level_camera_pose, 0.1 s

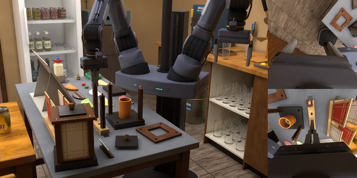R -171 383 1259, 0 100 0, -89 0 -45, 6. L 379 247 1123, 0 100 0, -88 0 48, 110. Base. Camera 584, 0 31 95, 100 -1 0
R457596565500600500411500455006 L595562531500600500412500548110 B500500500

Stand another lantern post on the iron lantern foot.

R463590563500600500410500456000
